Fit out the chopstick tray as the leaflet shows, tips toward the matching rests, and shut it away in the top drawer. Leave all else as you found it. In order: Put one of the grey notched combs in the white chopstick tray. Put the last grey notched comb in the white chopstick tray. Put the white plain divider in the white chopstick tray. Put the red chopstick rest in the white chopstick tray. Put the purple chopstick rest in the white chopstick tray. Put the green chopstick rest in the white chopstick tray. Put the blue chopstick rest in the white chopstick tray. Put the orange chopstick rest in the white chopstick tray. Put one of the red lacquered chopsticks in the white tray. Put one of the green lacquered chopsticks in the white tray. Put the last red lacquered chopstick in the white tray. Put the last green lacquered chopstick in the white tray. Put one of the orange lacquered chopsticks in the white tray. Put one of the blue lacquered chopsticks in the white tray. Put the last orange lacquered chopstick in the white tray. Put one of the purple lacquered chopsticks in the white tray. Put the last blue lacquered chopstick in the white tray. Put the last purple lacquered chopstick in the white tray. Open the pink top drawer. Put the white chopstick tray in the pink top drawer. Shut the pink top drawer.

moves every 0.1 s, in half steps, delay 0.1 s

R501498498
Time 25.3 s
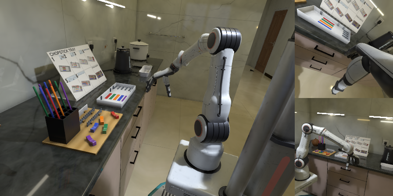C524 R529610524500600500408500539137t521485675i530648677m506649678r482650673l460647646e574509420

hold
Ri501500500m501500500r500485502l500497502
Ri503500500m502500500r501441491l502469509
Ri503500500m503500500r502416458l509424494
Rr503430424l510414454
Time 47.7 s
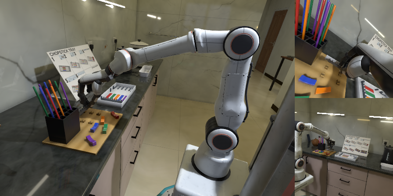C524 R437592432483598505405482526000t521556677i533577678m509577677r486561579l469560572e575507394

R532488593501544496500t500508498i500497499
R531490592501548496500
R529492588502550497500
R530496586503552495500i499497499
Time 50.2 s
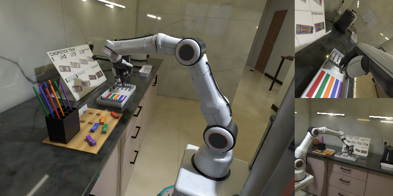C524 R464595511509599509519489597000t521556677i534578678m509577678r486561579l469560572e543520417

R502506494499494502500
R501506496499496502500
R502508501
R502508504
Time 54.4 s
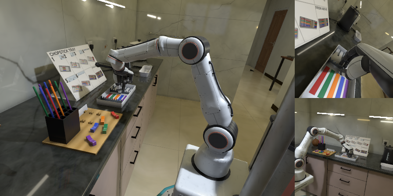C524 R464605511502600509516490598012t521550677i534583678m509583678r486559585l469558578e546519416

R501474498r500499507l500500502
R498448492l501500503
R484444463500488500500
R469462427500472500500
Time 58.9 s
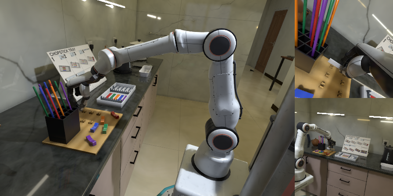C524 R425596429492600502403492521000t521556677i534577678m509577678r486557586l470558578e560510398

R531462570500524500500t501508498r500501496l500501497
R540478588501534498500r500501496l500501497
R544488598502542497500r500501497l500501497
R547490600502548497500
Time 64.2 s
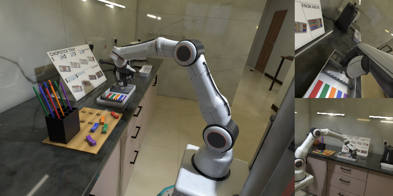C524 R466605523501600507520492598000t521556676i534577678m509577678r485561579l469560572e543523423

hold
hold
hold
hold
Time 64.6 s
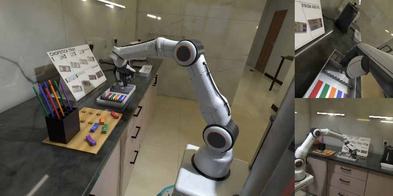C524 R466605523501600507520493598000t521556676i534577678m509577678r485561579l469560572e543523423

hold
Rt500505499i500498499m500498499
Rt500501500i500499500m500499500
Rt500499500i500501500m500501500
Rt500499500i500502500m500502500
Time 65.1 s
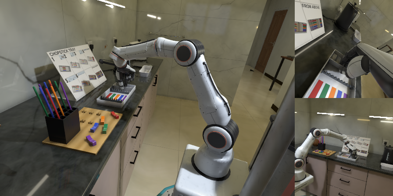C524 R466605523501600507520493598001t521555677i534578678m509578678r485561579l469560572e543523423

Rt500498500i500502500m500503500
Rt500497500i500503500m500503500
Rt500496500i500504500m500503500
Rt500498500i500504500
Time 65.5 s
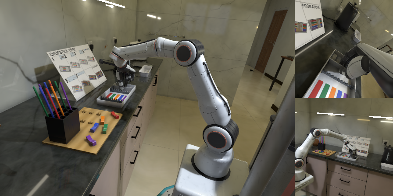C524 R466605523501600507520493598007t521552677i534580678m509581678r485561579l469560572e543523423

Ri500502500
Rm500501500
R503492499r501500500l499500500
R503474499m500501500r501499502l499499502
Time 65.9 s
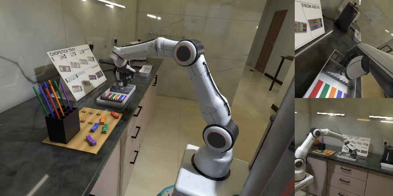C524 R466605523501600507520493598011t521551677i534583678m509583678r485561579l469560572e543523423

R501458498t500499500r501495505l501497507
R501456498r500497509l501498505
R501464498r499499505l502498507
Rr499500503l501500504
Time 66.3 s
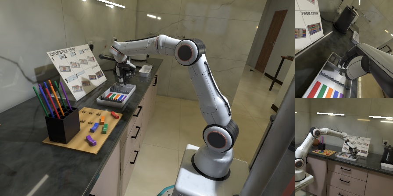C524 R466597523501600507520493598012t521550677i534583678m509583678r486557586l469557578e544522422

R503494499r500499504l501500502
Rr500500503l500500502
Rr500500503l500500502
Rt501499500i500501500r500500503
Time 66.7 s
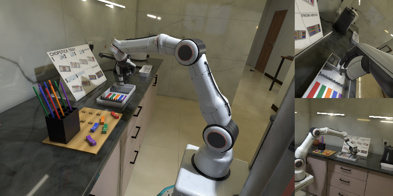C524 R466596523501600507520493598012t521550677i534583678m509583678r486557591l469556582e545522422

Rt500490502i500513503m499494495r500500503l501499502
Rt499469504i499535505m498479473r500501502
Rt500449501i492552501m499476448
Rt501448497i493547496m500488442
Rt501464495i493530494m502500459
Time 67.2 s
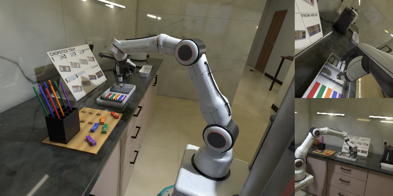C524 R466596523501600507520493598049t520520681i532619683m507562648r486557593l470556584e545522422

Ri494513496
Rm501501493
hold
R501494491500494500500t500503501i499497501
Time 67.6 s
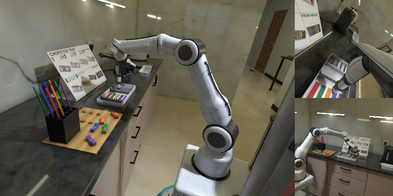C524 R466595523501600507520493598099t521485675i523648677m509562607r486557593l470556584e545522422

R500482464498478503500t500509502i499491502
R500472438497462505500t500515501i500486501
R502468425496452507500t500513500
R500472423493446507500t500509499i500490499
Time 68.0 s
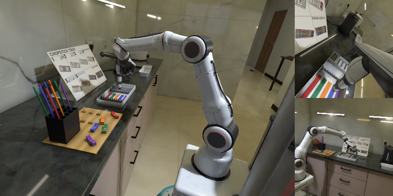C524 R465593516499600506505494600085t522494677i521638678m509562606r486557593l470556584e551517416

R500476426493442507500t500510500i500489500
R502480432492442509500t500513500i500486500
R501484436492444509500t500513500i500486500
R501488441492446509500t500511500i500487495
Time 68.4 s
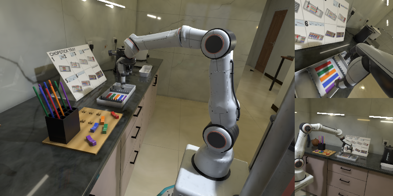C524 R465588500493600500463497593063t522508677i522623678m509562605r486557593l470556584e565510406

R501490443493448507500t500509497i500487487
R502492446493450507500t500509491i502488480
R500496445490448508500t501510484i502489485
R497496446490448508500t500507486i501490492
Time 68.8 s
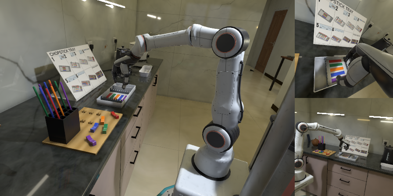C524 R465586487490599493430498571039t522523673i522604664m509562605r486557593l470556584e572508402

R497498446492446509500t500504491i501490499
R498500441492442509500t501507493i501494500
R497502438490440508500t502511495i501495500
R497504438490442508500
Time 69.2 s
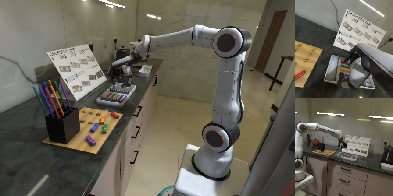C524 R464586475490598485407496537025t523531658i524592657m509562605r486557593l470556584e573508403

R497508438490442508500t501507499
R496512437488440507500t501503500
R495518435490440505500t500502500
R495524435490440505500t500498500
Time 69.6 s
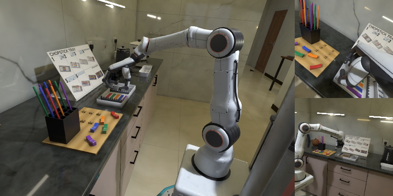C524 R463587463493597478400493500014t524541655i525590657m509562605r486557593l470556584e568510408

R495530430490440505500t500500499i500497499m500500498r500500499l500500499
R494538429488440507500t500502500i499500500m499500500r500500501l500500501
R494542432491446506500m500500501r500500501
R497544438492454505500i500501500r500500501l501500501
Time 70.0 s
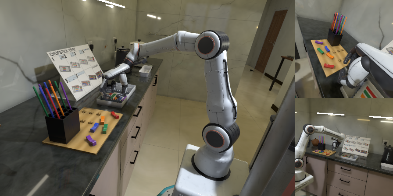C524 R462594446501596471413487453012t524542654i525588656m509562604r486557593l469556584e560513415

R498534456493468503500
R499516480
hold
hold
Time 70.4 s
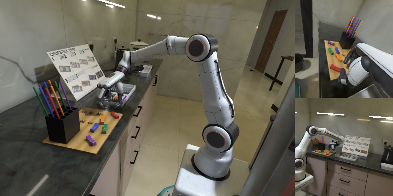C524 R462601437506595469427483434011t525544655i525590656m509562606r486557594l470556585e553516418

hold
R513506487
R524514478
R523520477
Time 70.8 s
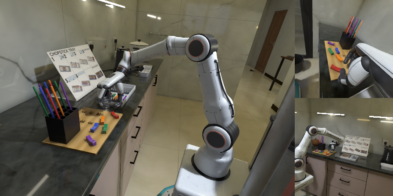C524 R463601436506595468427483434011t525544655i525590656m509562606r486557594l470556585e554516417

R515522484
R508522491
R505518496
R504512498
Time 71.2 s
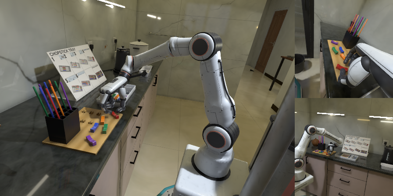C524 R466606432505595469427482434011t525544655i525590656m509562606r486557594l470556585e556515415

hold
R502498501500502500500
Rt500502500i500497500
R503498499500500500500t500505500i500495500
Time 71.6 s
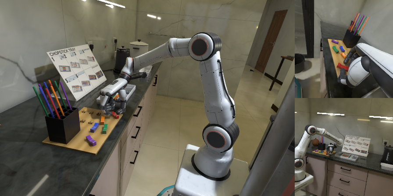C524 R466608432506595468426482435011t525544655i525590656m509562606r486557594l470556585e556515416

R501498498
Rt500504500i501495500
Ri501495500
Rt500503500i501495500
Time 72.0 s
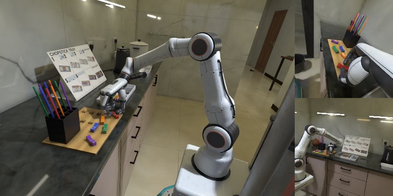C524 R466608432506595468426483435004t525548655i525585657m509562606r486557594l470556585e555515416

Rt500503500i500495500
Rt500499500i500499500
Rt500502498i500497498m500500499r500500499l500500499
Rt500505496i501494496m500500496r500500496l500500496
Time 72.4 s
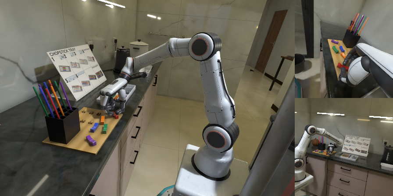C524 R466608432506595468426483435001t525549655i526581657m509562606r486557594l470556585e555515416

Rt501508496i501493496m500499495l501500496
Rm500500495r500500496l501501496
Rm500500495r500500496l501501496
Rm500500495r500500496
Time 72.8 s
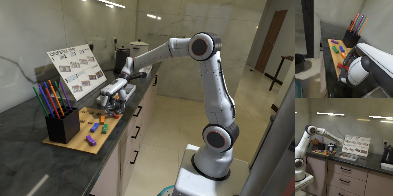C524 R466608432506595468426483435001t524549655i526581657m509561600r486557589l470556580e555515416

Ri502492496m500500496r500501496l500501497
R502494501m500500496r500501496l500501497
R502474504m500500496r499501496l500501497
R501452510m500500496r499501496l500501497
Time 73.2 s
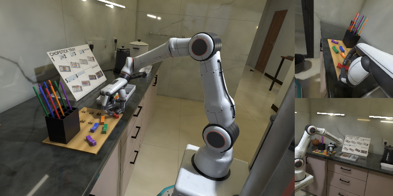C524 R466607433506595468426483435001t524549655i527580657m509562594r486558584l470558576e556515416

R498448537503506502500
R495454566505514503500m500501497r500502498l500501498
R496462586504520505500
R494470594507522507500m500502498r500502498
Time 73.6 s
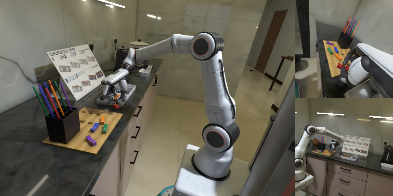C524 R465597443502595470422483440001t524549655i527580657m509562590r486559581l469559573e557514416

R493480598509524508500
R493488598511526509500
R495494599512530508500
R493496598513532509500
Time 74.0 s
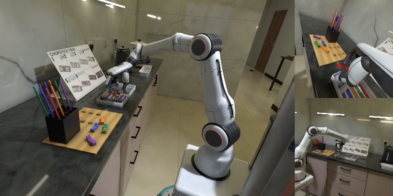C524 R462593465491597476413481454002t524549655i527580657m509564589r486560580l469559573e558516421

R493498598514532512500
R493500598514532512500
R493500598514532512500
R493500598514532512500
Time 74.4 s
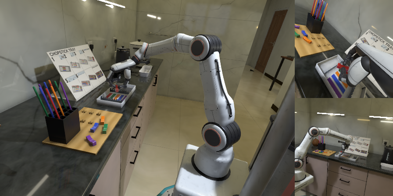C524 R460593485482597486406478472002t524549655i527580657m509564589r486560580l469559573e560517425

R493500598515532510500
R491500597513530509500
R491500597512528510500
R491506597512528510500
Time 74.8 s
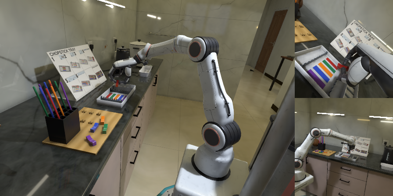C524 R457593510473596500404473494002t524549655i527580657m509564589r486560580l469559573e559519430

R491512587512524508500
R491516576510520507500
R494518563510516507500
R496518550508512505500
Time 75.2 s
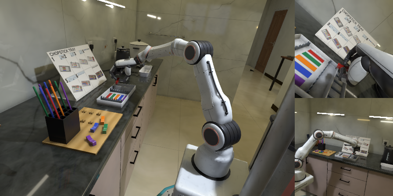C524 R455595528470595509405469507002t524549655i527580657m509564589r486560580l469559573e557524437

R496510528
hold
hold
hold
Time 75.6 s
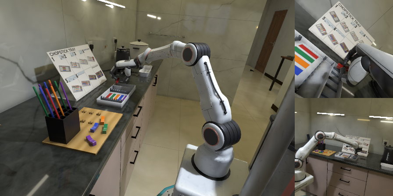C524 R455598535468594513406467510002t524549655i527580657m509564589r486560580l469559573e556527440

hold
hold
R502498497
R501498496
hold
